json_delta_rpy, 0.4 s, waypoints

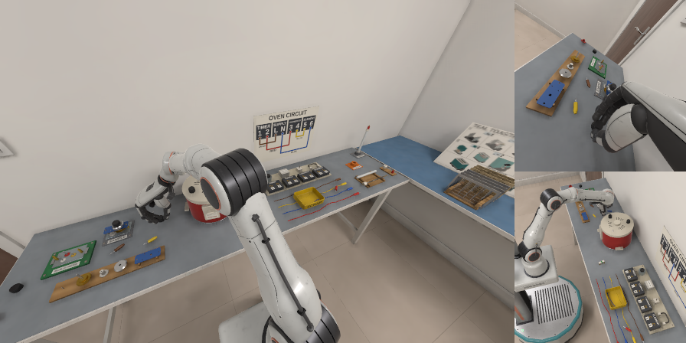R 623 337 60, 1 0 -100, 18 98 0, 17, tips 20 47 176, 34 84 177, 9 86 179, -15 61 80, -31 60 72. Camera 22 125 682, 73 -30 -61, -38 -92 0

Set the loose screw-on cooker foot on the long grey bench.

{"arm": {"position": {"x": -0.4, "y": 1.1, "z": -36.0}, "rotation": {"roll": -0.2, "pitch": 1.2, "yaw": -2.0}, "grip": 0.02, "thumb": {"thumb_x": 0.7, "thumb_y": 14.8, "thumb_z": -4.6}, "index": {"index_x": -1.8, "index_y": -7.3, "index_z": -1.6}, "middle": {"middle_x": -0.5, "middle_y": -8.1, "middle_z": -2.5}, "ring": {"ring_x": -0.4, "ring_y": 0.5, "ring_z": -0.4}, "little": {"little_x": 0.9, "little_y": -0.4, "little_z": -0.1}}}
